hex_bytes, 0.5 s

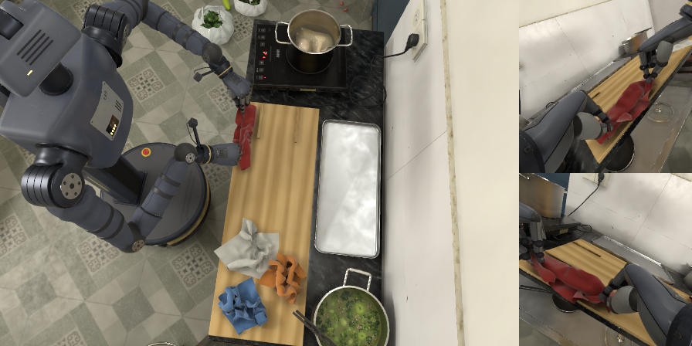R -70 1208 471, 26 92 28, 96 -27 -1, 0, tips 7 45 123, 18 46 124, 7 45 62, -10 43 56, -22 42 51. L -53 1206 637, 16 91 -39, -77 36 52, 0, tips 14 -41 125, 17 -51 126, 6 -45 63, -10 -43 56, -22 -42 51. Base. Camera 2007, 1 95 31, 100 -1 0

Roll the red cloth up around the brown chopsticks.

7DD878804A7E7FB8D6FFF8008008008008008008008008008008008008008008007BF79880E56A85182BFFF800800800800800800800800800800800800800800800800800800
